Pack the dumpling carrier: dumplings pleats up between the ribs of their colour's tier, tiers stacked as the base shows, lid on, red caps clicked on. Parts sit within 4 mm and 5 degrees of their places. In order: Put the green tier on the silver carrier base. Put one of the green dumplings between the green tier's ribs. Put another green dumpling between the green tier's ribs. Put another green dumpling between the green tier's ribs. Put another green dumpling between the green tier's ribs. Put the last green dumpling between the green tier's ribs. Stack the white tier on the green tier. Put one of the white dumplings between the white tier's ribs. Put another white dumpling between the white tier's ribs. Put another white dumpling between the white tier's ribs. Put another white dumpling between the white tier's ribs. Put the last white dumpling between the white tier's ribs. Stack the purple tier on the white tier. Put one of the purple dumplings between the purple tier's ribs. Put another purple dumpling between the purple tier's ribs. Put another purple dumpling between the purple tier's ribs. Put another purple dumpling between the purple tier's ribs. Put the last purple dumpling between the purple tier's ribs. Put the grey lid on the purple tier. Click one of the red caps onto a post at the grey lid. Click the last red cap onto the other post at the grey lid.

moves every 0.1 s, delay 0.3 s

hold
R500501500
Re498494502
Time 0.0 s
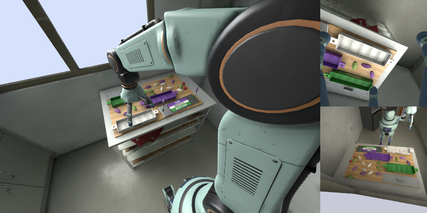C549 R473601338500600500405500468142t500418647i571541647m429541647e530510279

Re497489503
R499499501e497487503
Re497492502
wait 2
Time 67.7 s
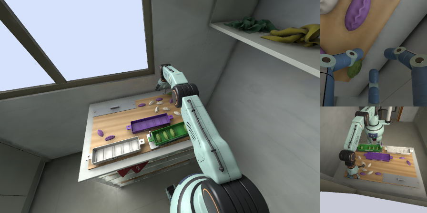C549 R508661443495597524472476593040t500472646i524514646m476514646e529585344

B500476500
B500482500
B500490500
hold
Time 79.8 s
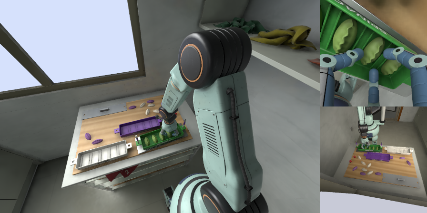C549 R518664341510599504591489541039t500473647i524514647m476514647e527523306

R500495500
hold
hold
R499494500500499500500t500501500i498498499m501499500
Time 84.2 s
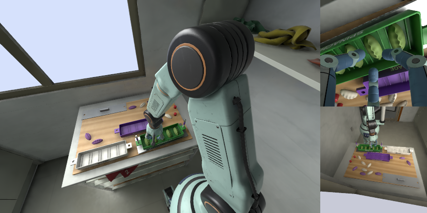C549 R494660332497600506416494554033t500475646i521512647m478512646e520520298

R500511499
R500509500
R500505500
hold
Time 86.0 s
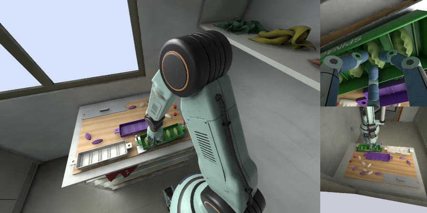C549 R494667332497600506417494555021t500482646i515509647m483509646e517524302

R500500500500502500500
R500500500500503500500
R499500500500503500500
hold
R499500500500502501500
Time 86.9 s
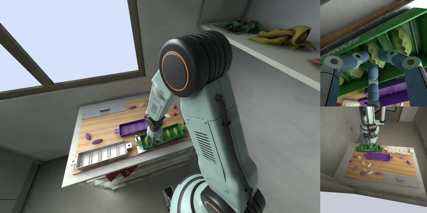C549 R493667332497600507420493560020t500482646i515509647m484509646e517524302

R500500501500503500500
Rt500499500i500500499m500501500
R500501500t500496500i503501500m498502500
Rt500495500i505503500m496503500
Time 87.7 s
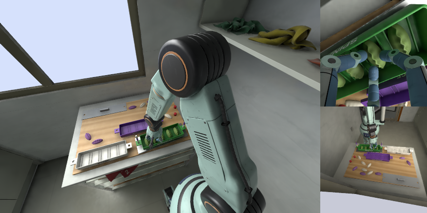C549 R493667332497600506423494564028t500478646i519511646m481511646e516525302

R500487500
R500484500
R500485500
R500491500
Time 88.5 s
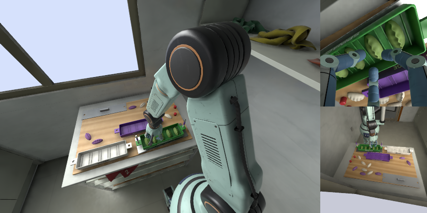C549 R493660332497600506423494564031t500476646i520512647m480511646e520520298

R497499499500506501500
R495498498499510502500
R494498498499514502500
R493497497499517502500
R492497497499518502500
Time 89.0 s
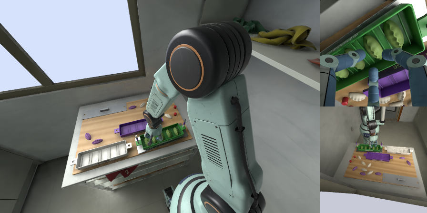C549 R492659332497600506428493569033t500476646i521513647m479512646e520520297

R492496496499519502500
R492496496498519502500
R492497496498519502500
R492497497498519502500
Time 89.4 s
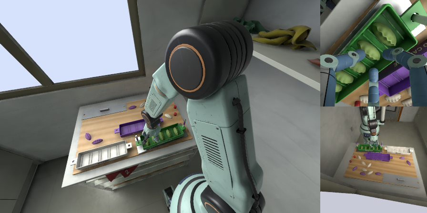C549 R489658331495600506448492585034t500476646i522513647m478512646e519519296

R492496497498519502500
R492496497499519502500
R492497497499519502500
R492498497498518502500
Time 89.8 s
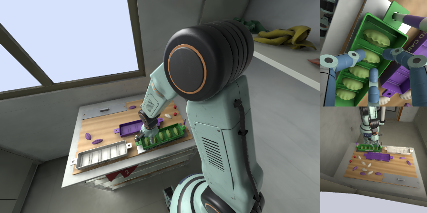C549 R485656329494600505475494597034t500476646i522513647m478512646e519519294

R492501497498516502500
R493505497498514502500
R496509498499510501500
R498511499499506501500
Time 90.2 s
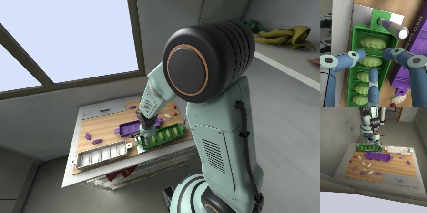C549 R482655328492600504503496600034t500476646i522513647m478512646e518519294

hold
R500502500
hold
hold
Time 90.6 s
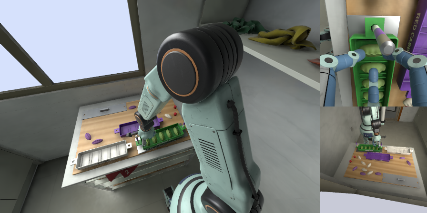C549 R480659327491600504516498599034t500476646i522513647m478512646e516521296

R500505500
R500510500
R500514500500501499500
R500514500
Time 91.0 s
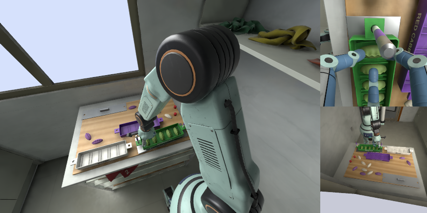C549 R480660327491599504516498599034t500476646i522513647m478512646e515521296

R500512499
R500509500
hold
hold
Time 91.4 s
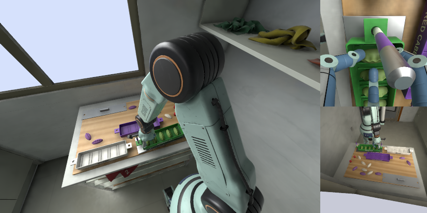C549 R480665327492600504517498599034t500476646i522513647m478512646e512525299

Rt500504500i496497500m503498500
hold
Rt500504500i496497500
R500501500t500504500i495498500m504498500
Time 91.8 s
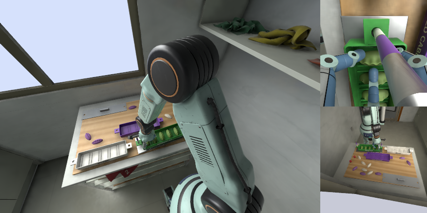C549 R480667327492600504517498599033t500476646i522512647m478512646e511526300

Rt500504500i495498500
R500500500t500504501i499500500m503498501
R500500500t500499500m504498500
Rt500501500i497499499m501500500
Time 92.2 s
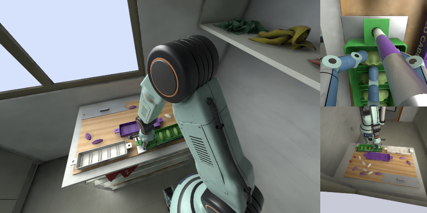C549 R480667327491600504517498599023t500481646i517510647m482510646e511526300

Rt500502498i495498498m502499498
Rt500503499
Ri496498499
hold
hold
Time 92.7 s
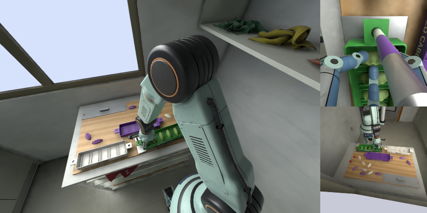C549 R480667327491600504517498599020t500483646i516509646m483509646e511526300

R498500500500499500500i497499499
R496500501
R497501501500499500500t500499500i500500499m501500500
Rt500495500i503502500m498501500
Rt500493500i506504500m497502500
Rm496502501
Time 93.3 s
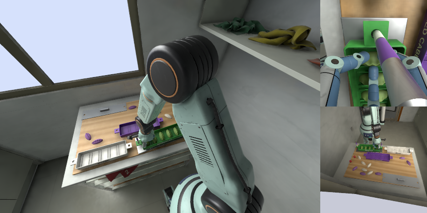C549 R479667327491600504516498599019t500483646i514508646m483509646e511526300

Rm497502501
R500498500
R500493500
R500487500
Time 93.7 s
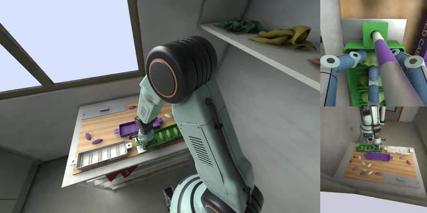C549 R479667327491600504515498599028t500477646i519510646m481511646e511526300

R500484500
R500485500
R500491500
hold
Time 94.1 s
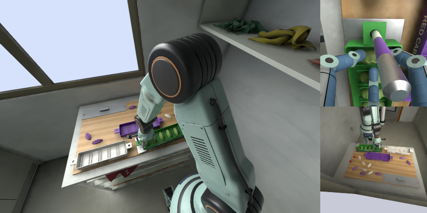C549 R479664327491600504515498599031t500476646i520512646m479512647e512524298

hold
R500495500t500493501i506504501m495503500
R500488500t500481501i516509501m484509500
R499479500t500471500i526515500m475515500
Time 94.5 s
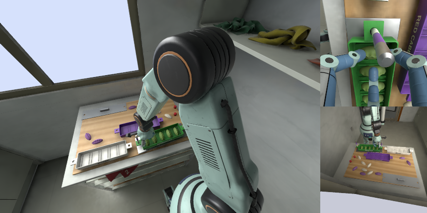C549 R479660327491600504515498599031t500476646i520512646m479512647e515522296

R498473500t500464500i532518500m468519500
R496468499500499500500t500466499i534519499m467520499
R494464499t500477500i524514499m476514499
R492462498500498500500t500487500
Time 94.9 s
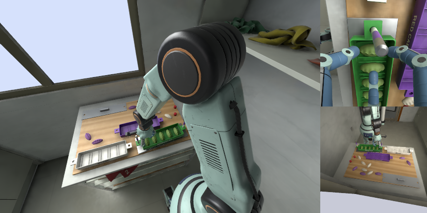C549 R479653327491600504515498599072t500454647i538522647m462522647e519517291

R489464498500497499500t500493499
R482470497500497499500
R476481495500496499500
R471494494500494498500t500501500
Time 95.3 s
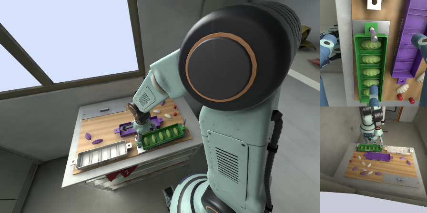C549 R476637326491600504513497599135t500425647i566538647m434538647e525512283

R467506493499493498500t500501501
R465513492499493499500
R464517492500493499500
R463518492500493499500
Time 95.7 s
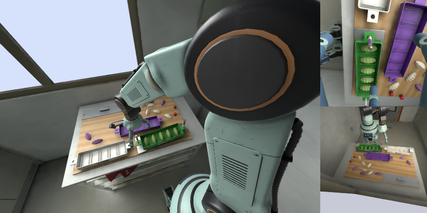C549 R467631325493600504507497600138t500423646i566538647m434539647e523512282

R462519492500493499500
R463520492500493499500
R463520491499492499500
R463519491499492499500
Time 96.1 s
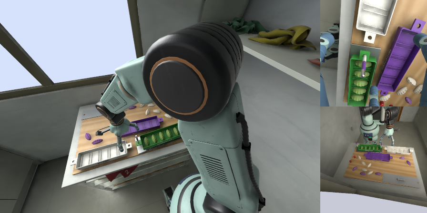C549 R449638321496600502495498600137t500424647i566538647m434539647e507521286

R464519492500493500500
R465519492500493500500
R466517493500493499500
R470515493500494499500
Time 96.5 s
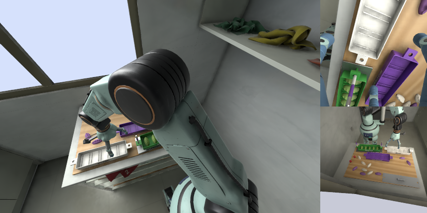C549 R433647317498600501483499599137t500424647i566538647m434539647e493531288

R474514494500495500500
R481510496499496500500
R487507497
R494504499500499500500
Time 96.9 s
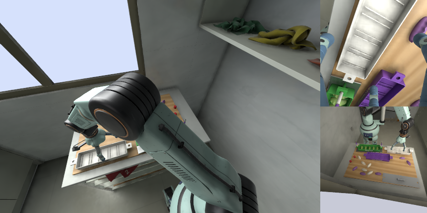C549 R419654314500600501474499597137t500424647i566538647m434538647e483541288

R498501500
hold
hold
R500508500
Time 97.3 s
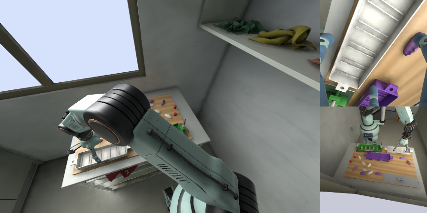C549 R414657313501600500471500596137t500424647i566538647m434538647e480545288

R500516500
R500523500
R500525500
R501521500
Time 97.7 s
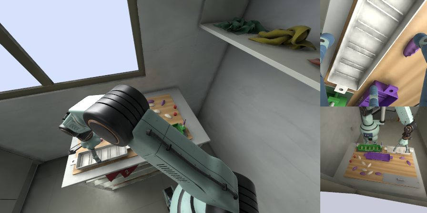C549 R414660313500600500471500596137t500424647i566538647m434538647e479546288

R500513500500500501500
R500506500
hold
hold
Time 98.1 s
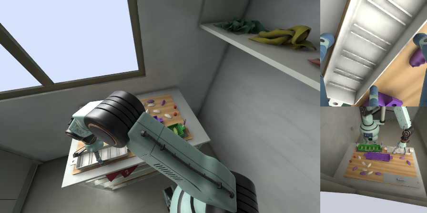C549 R414669313500600500471500596137t500424647i566538647m434539647e477551289

Rt500504500i496498500m504497500
hold
Ri496498500
Rt500502500i496498500m504498500
Rt500502500i496498500m504498500
Ri496498500
Rt500503500i496498500m504498500
Rt500498500i496498500m504498500
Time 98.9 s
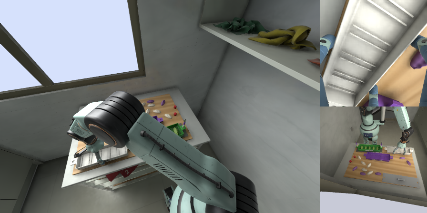C549 R414669313500600500471500596122t500429647i559534647m441534647e476551290

Ri496498500
Ri496497500m504497500
Ri496497500m504497500
Ri496497500m504497500
Ri501500500m504497500
Ri501500500m504497500
Rm504497500
Rt500501500m505497500
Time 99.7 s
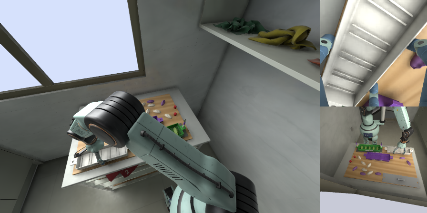C549 R414669313500600500471500596117t500426647i554532647m447531646e476551290

hold
Rm505496500
Rt500503500i499500500m501498500
Rt500510501i494497501m505496501
Rt500514501i490494501m510493501
Rt500515501i487492500m513491500
Ri489492500m513490500
Ri491492500m512489500
R500500500t500513502i493492500
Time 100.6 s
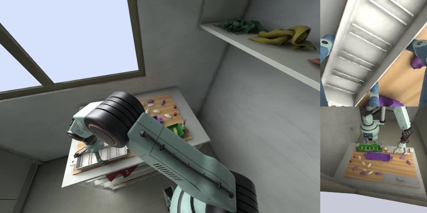C549 R414669313500600500471500596112t500428646i552531647m449531646e476551290

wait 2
R500495500m510488500
R500488500
R500477500
R502466501
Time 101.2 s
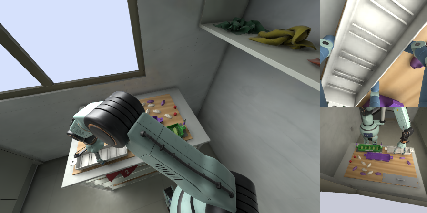C549 R414668313500600500471500596108t500428646i549530647m452531647e477551289

R505456502m508487500
R509450503
R516449505
R523452508i495492500
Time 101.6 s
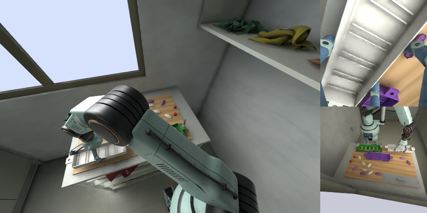C549 R415658314499600500471499596108t500428646i549530647m452531647e480546288

R533461511500499499500
R542469514
R548478516
R551483517499499500500
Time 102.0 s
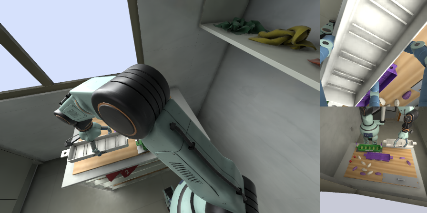C549 R423637316499600501471499596109t500428646i549530647m451531647e490533286

R551486517
R551486516i496493500m508487499
R551485517500499499500
R551486517
